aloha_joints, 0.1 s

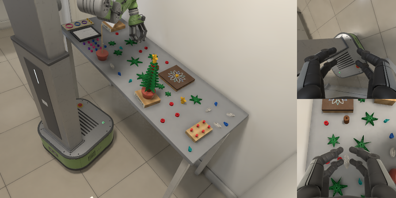R joints -20 -19 63 46 106 133 -21, 422 -184 891, -10 -48 -87, -98 19 1, 13, tips 18 -15 146, 18 14 146, -18 15 147, -18 -15 146. L joints 100 -12 7 43 135 62 -45, -28 273 576, -33 -26 -91, 54 74 -41, 50, tips 18 33 147, 18 -33 147, -18 -33 147, -18 33 147. Torso joints 817. Base. Camera -560 -852 1630, 60 32 -73, 59 -80 13
[1.751, -0.212, 0.122, 0.743, 2.363, 1.080, -0.779, 0.40, 0.018, 0.033, 0.147, 0.018, -0.033, 0.147, -0.018, -0.033, 0.147, -0.018, 0.033, 0.147, -0.352, -0.337, 1.094, 0.810, 1.841, 2.317, -0.365, 0.10, 0.018, -0.015, 0.146, 0.018, 0.014, 0.146, -0.018, 0.015, 0.147, -0.018, -0.015, 0.146, 0.817, 0.000, 0.000, 0.000]

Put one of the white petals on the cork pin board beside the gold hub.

[1.751, -0.211, 0.121, 0.742, 2.363, 1.080, -0.778, 0.40, 0.018, 0.033, 0.147, 0.018, -0.033, 0.147, -0.018, -0.033, 0.147, -0.018, 0.033, 0.147, -0.334, -0.323, 1.070, 0.807, 1.848, 2.292, -0.357, 0.10, 0.018, -0.015, 0.146, 0.018, 0.015, 0.146, -0.018, 0.014, 0.146, -0.018, -0.014, 0.146, 0.817, 0.000, 0.000, 0.000]
